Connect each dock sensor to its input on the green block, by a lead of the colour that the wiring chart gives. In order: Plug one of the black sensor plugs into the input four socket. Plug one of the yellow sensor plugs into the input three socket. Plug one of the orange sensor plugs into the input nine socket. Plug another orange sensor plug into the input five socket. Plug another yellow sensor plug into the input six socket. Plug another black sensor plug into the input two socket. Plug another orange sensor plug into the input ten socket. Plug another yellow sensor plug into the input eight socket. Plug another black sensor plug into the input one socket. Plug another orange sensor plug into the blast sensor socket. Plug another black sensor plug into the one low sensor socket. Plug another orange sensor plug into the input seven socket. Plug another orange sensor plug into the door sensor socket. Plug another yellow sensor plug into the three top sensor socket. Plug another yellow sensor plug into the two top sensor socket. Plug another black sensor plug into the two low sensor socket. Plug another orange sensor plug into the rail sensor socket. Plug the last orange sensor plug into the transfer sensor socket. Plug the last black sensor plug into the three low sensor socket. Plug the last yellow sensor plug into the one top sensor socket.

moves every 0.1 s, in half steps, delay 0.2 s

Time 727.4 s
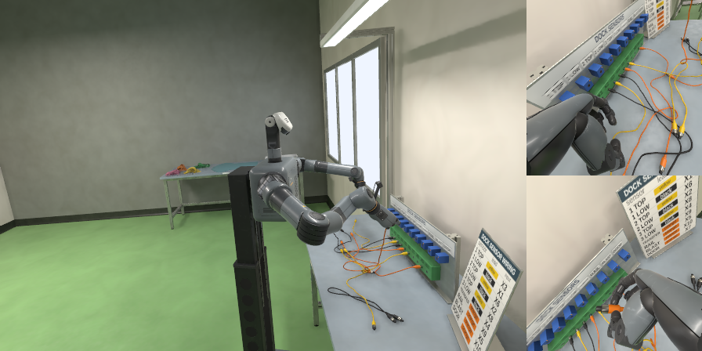C512 R626640587537552577552557437000t515534607i525556609m506545563r486543556e532602501 L627664705458591494424469556012t517473608i526434608m506456575r487460566e545596742

R507630481488536547500e552534546
R519628485489538544500e558538559
R532624487491540542500e561540572
R549610489491540534500e562536583
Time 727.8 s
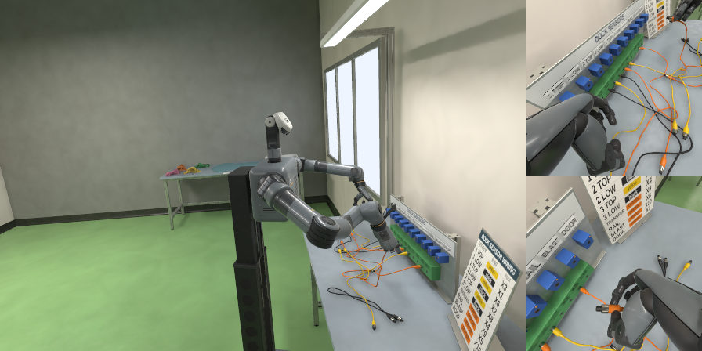C512 R627669581535570562511563423000t515534607i525556609m506545563r486543556e541609508 L627664705459591494424469556012t517473608i526434608m506456575r487460566e545596742

R562594491492540525500e560530589
R562566493495532512500
R557538497495520504500
R547520497496512499500
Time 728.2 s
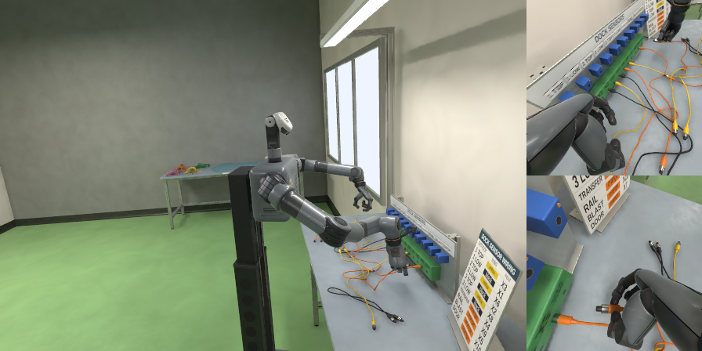C512 R639692579534581548474557422000t515534607i525556609m506545563r486543556e554617526 L627665705459591494424469556012t517473608i526434608m506456575r487460566e545596742

R537508498497506497500
R522502496
Rt504511495i499490494
R502498499t503510496i499491495
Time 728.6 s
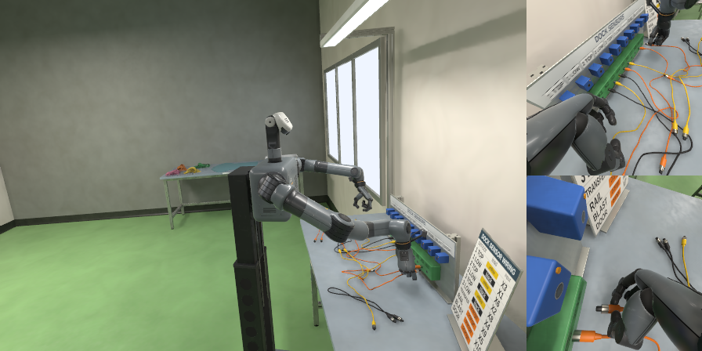C512 R648696578537582543468555423000t515534607i525556609m506545563r486543556e560619538 L627664705458591494424469556012t517473608i526434608m506456575r487460566e545596742

Rt503506498i500494497
hold
hold
hold
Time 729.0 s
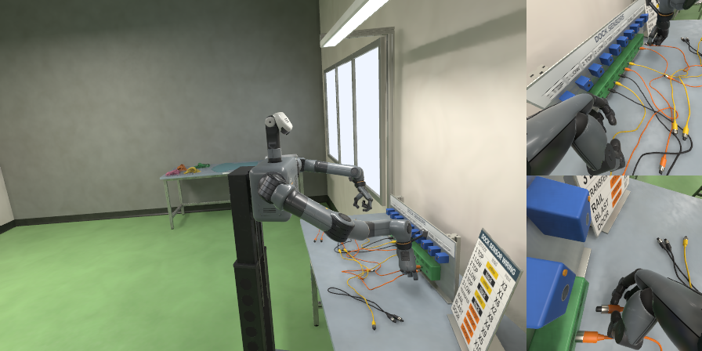C512 R649696578538582543469555423000t515534607i525556609m506545563r486543556e561619538 L627664705458591494424469556012t517473608i526434608m506456575r487460566e545596742

hold
hold
hold
hold
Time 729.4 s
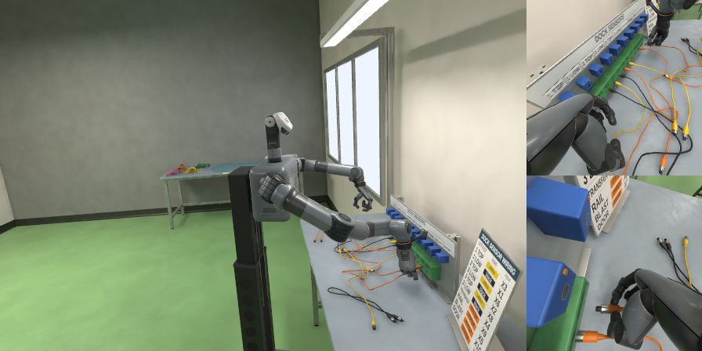C512 R649696578538582543469555423001t515534608i525556609m506545563r486543556e561619538 L627664705458591494424469556012t517473608i526434608m506456575r487460566e545596742

hold
hold
hold
hold
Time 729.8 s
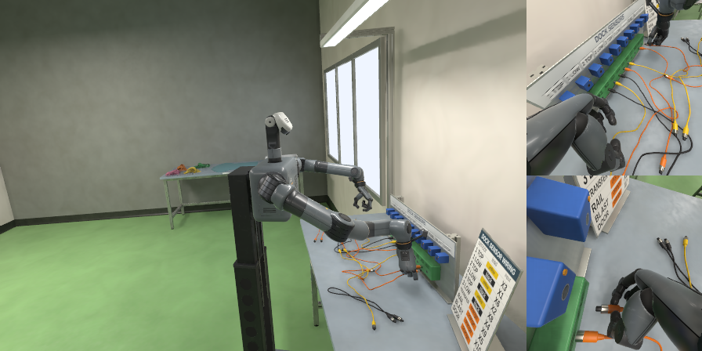C512 R649696578538582543469555423001t515534608i525556609m506545563r486543556e561619538 L627664705458591494424469556012t517473608i526434608m506456575r487460566e545596742

R506502498500506500500
R514504496500510500500
R518504497501510502500
R516504498501508502500
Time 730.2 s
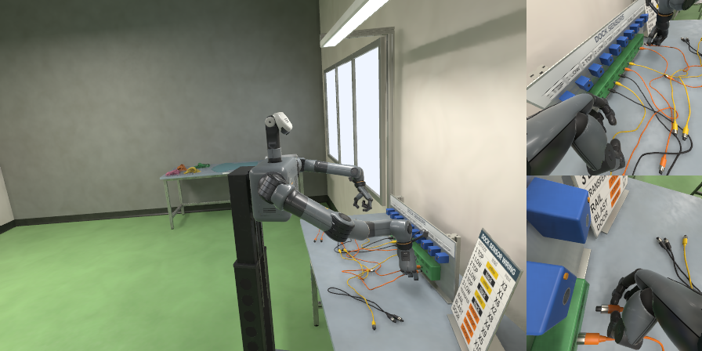C512 R650696577539582542466555424001t515534608i525556609m506545563r486543556e561619539 L627664705458591494424469556012t517473608i526434608m506456575r487460566e545596742

R515504500
R514502498
R514500498
R512498499
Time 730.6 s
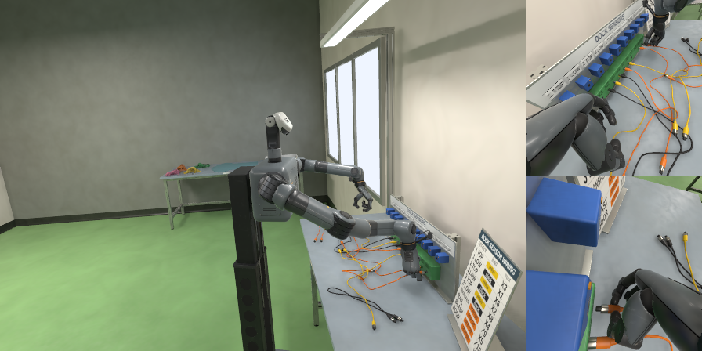C512 R653697577540582541463555425001t515534608i525556609m506545563r486543556e563619544 L627665705458591494424469556012t517473608i526434608m506456575r487460566e545596742

R508498500
Rt503508497i499492496
Rt503509496i499491495
Rt504510496i499490495
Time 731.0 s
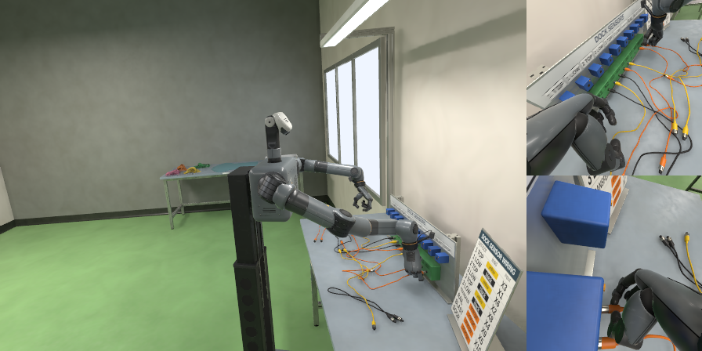C512 R655697577540582541462555425000t515534607i525556609m506545563r486543556e564618547 L627664705459591494424469556012t517473608i526434608m506456575r487460566e545596742

R504498501499500498500t504513494i499487492r500500501
R504494501498500494500t506520489i499482487m500499501
R505490503499500490500t506522488i498479485
R507488504501500487500
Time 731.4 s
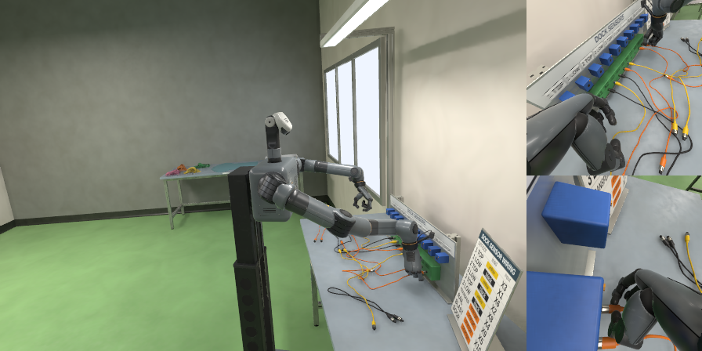C512 R655697577541582540463555425000t514535607i525556609m506545563r486543556e564618547 L627664705458591494424469557012t517473608i526434608m506456575r487460566e545596742

R512488507500500485500t507522487i498478484
R517488508500500484500m500501499
R520486511499500482500
R519488509501498487500
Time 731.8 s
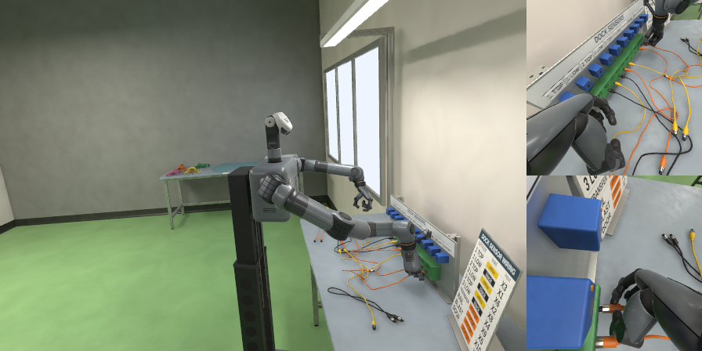C512 R656696577548579540467558425000t513537607i525557610m506544564r486543557e562619543 L627664704458591495424469557012t517473608i526434608m506456575r487460566e545596742

R521488509e498506509
R519488507501498496500
Rt508521487i498476482r500500499
hold
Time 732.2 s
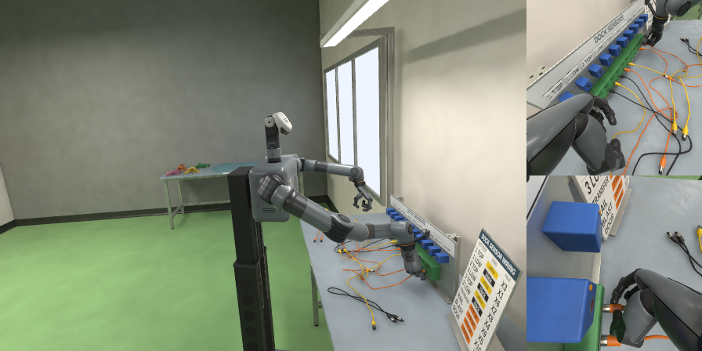C512 R657696577552576540470560426000t513537607i525558611m506545563r486543557e561621543 L627664704459591495424469557012t517473608i526434608m506456575r487460566e545596742

hold
hold
hold
R505494505t508518489i499478484m500499501r500499501 L493510489498518501500
R501498502t506507495i499489492m500499505r500498504e493510496 L485520475498536501500
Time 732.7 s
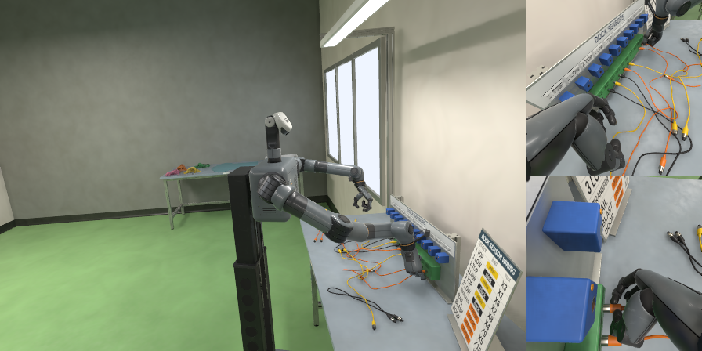C512 R657696577552576539470560426000t513537607i525558611m506545563r486543556e561621543 L627664704459591495424469556012t517473608i526434608m506456575r487460566e545596742

R500498500t504495501i501503497m500499508r500500506 L480526464496548501500
R498496501t503490500i501509498m500501507r500499508 L476528457496556501500
R488490495t503489501i501509499m500500506r500499508e486512485 L472528450496562501500
R473484491t502493500i501507500m500499504r500499507e472524474 L469530448496564501500
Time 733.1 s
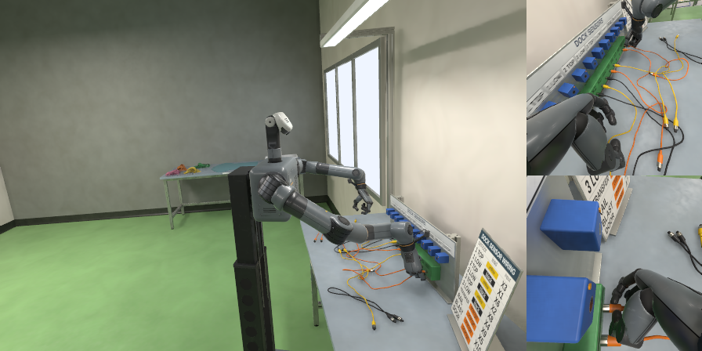C512 R657696577552575540471560425000t515536607i525559610m506544568r487541560e560623542 L624668700458591502439469573012t517473608i526434608m506456575r487460566e548599741

R458472491500496500500t501498500i500502500m500499503e460532465 L469530448494564502500
R447462494498490501500i500499500r500500501e451536464 L469530448495564504500
R430466494496476501500r500500498e437540459 L468530451497564503500
R418478489494462502500e431528444 L468532453497564503500
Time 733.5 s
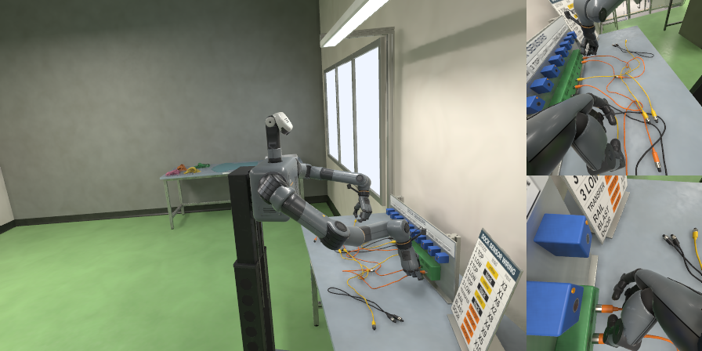C512 R652692576552575541472560425013t518526607i526568609m506544574r487540569e555627537 L618675690462591519480472594012t517473608i526434608m506456575r487460566e554607737

R414482465492454502500 L468532453497564505500
R418480442492448502500 L468532453499564504500
R424480426492446502500 L468534453499562504500
R428480420492446500500 L468536453499562504500
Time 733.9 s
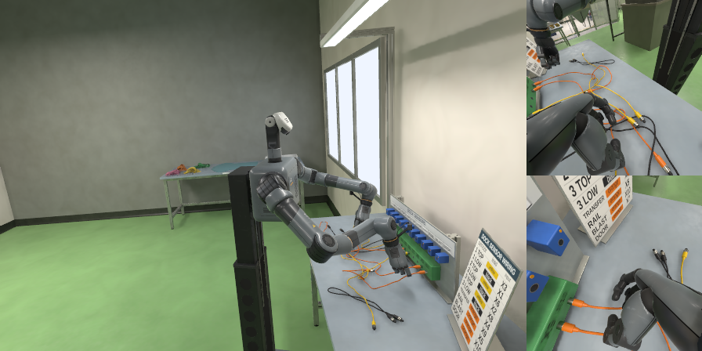C512 R635686573540577549491556418012t518526607i526566609m506544575r487540567e540632525 L612682680472590532528475593012t517473608i526434608m506456575r487460566e562615730

R432478417492446500500e426442421 L470540458501564504500
R434476417492446500500e428432428 L472544464501564504500
R437476416491446498500e427428439 L477544469502558506500
R437478416491448498500e428424449 L483544476501552504500
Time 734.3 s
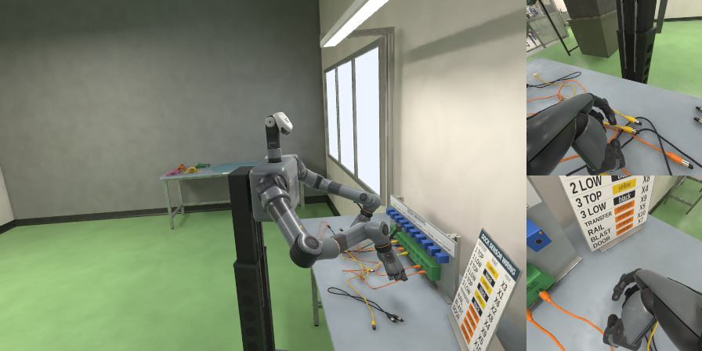C512 R619682556518581556524551417012t518526607i526566609m506544575r487540567e524623507 L605690670487590542569478569012t517473608i526434608m506456575r487460566e568622722

R439478413493448498500e429418459 L486544481502542501500
R439476415493448496500e433414469 L488542487502528501500
R439476415492448494500 L493526491500514500500
R439476415495448495500
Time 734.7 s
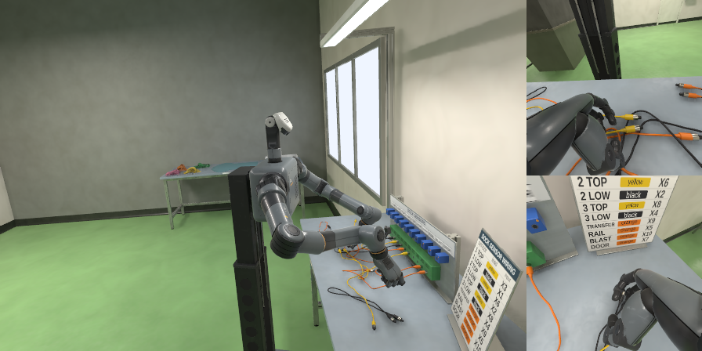C512 R604677537497584554555546430012t518526607i526566609m506544575r487540567e508607495 L602700665501589546591480537012t517473608i526434608m506456575r487460566e573627714

R439476413495448495500
R441478414494448493500 L501500502500500500500
R441478413494446493500
R439478413496446493500
